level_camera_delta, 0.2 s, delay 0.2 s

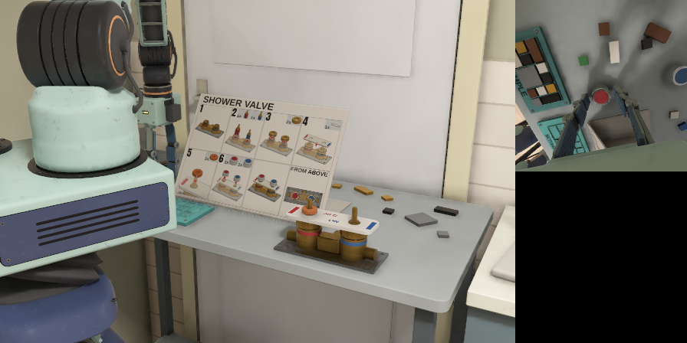R -226 419 1266, 0 100 0, 49 0 87, 55. Base. Camera 450, 0 31 95, 100 1 0

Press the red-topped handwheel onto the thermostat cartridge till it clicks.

R500500500500500500460 B500500500
